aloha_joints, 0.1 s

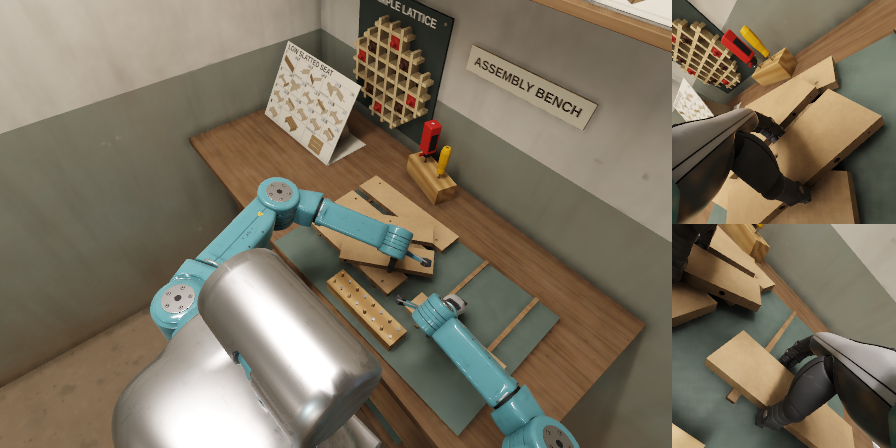R joints 74 23 -81 104 32 -90 83, 524 -60 40, 0 0 -100, 99 -11 0, 80, tips 16 0 124, 23 94 125, 6 95 125. L joints 96 23 -104 87 53 -84 100, 594 153 56, -4 6 -100, -86 -50 0, 73, tips 14 -1 124, 24 -89 125, 6 -89 125. Torso joints 290. Base. Camera 18 -170 959, 47 44 -77, 68 -73 0
[1.682, 0.398, -1.814, 1.511, 0.917, -1.465, 1.742, 0.76, 0.014, -0.001, 0.124, 0.024, -0.089, 0.125, 0.006, -0.089, 0.125, 1.288, 0.395, -1.410, 1.806, 0.550, -1.577, 1.447, 0.83, 0.016, 0.000, 0.124, 0.023, 0.094, 0.125, 0.006, 0.095, 0.125, 0.290, 0.000, 0.000, 0.000]

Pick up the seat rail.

[1.676, 0.395, -1.815, 1.508, 0.912, -1.464, 1.745, 0.61, 0.016, -0.042, 0.119, 0.023, -0.068, 0.124, 0.006, -0.068, 0.121, 1.278, 0.396, -1.414, 1.803, 0.539, -1.568, 1.450, 0.83, 0.015, -0.001, 0.124, 0.024, 0.094, 0.125, 0.007, 0.095, 0.125, 0.290, 0.000, 0.000, 0.000]
